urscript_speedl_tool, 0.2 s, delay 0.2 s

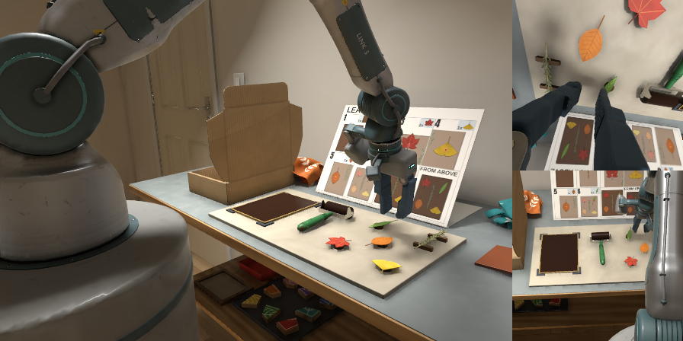R 280 304 795, 15 96 24, -59 -10 80, 28. Base. Camera 1176, -1 25 97, 100 6 0

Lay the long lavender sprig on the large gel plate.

speedl(in_tool([-0.047, -0.147, -0.025, -0.07, 0.45, -0.03]), a=5)
rq_move(176)
set_base([0.000, 0.000, 0.00])
